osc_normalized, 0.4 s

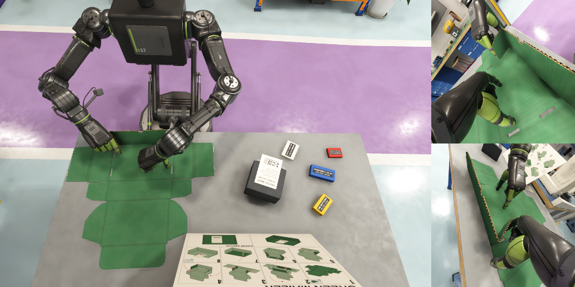R 513 -124 831, 1 1 -100, 67 75 2, 49, tips 15 3 125, 15 90 126, 6 44 74, -10 40 66, -21 39 60. L 585 50 816, 10 0 -100, -1 100 0, 56, tips 13 2 125, 13 -96 125, 6 -43 70, -10 -41 62, -21 -40 56. Base. Camera 928 278 1657, -46 0 -89, -2 100 2

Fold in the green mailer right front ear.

[-0.004, -0.002, -0.009, 0.000, 0.000, 0.000, -0.03, 0.000, 0.000, 0.000, 0.000, 0.000, 0.000, 0.000, 0.000, 0.000, 0.000, 0.000, 0.000, 0.000, 0.000, 0.000, -0.002, 0.002, 0.001, 0.000, 0.000, 0.000, -0.22, 0.002, 0.007, 0.000, 0.000, 0.000, 0.000, 0.000, 0.000, 0.006, 0.000, 0.003, 0.006, 0.003, 0.004, 0.008, 0.000, 0.000, 0.000]
